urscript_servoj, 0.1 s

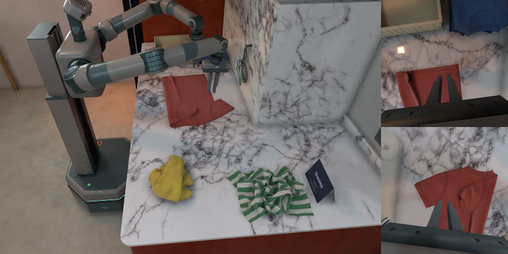R joints 114 21 -118 63 -59 89 -59, 728 -201 110, -9 -1 -100, -99 -7 9, 18. L joints 112 22 -107 82 111 -84 -30, 674 113 89, -1 0 -100, 100 7 -1, 16. Torso joints 597. Base. Camera 527 -1443 959, 5 75 -66, 100 -8 -1
servoj([1.9956, 0.3707, -2.0615, 1.0970, -1.0287, 1.5568, -1.0380]) # right
rq_move(219) # right
servoj([1.9471, 0.3884, -1.8738, 1.4343, 1.9388, -1.4741, -0.5261]) # left
rq_move(223) # left
set_torso([0.597])
set_base([0.000, 0.000, 0.0000])

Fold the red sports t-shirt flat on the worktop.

servoj([2.0097, 0.3900, -2.0615, 1.1314, -1.0302, 1.5502, -1.0244]) # right
servoj([1.9585, 0.3896, -1.8717, 1.4565, 1.9397, -1.4734, -0.5073]) # left
set_base([0.015, 0.015, -0.0027])
